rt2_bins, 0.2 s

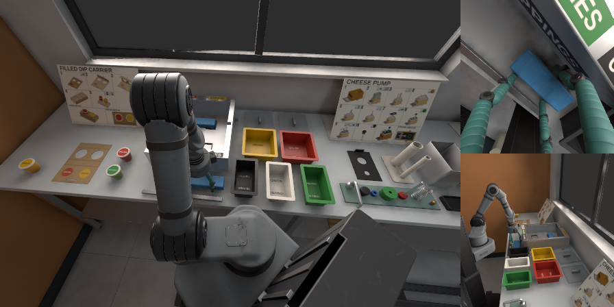R 373 -63 27, 4 -5 -100, 67 -74 6, 94. Base. Head -42 52. Camera -4 118 738, 46 -41 -79, -67 -74 0

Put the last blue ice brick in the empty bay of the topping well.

0 128 128 128 129 128 128 148 128 128 128 128 128
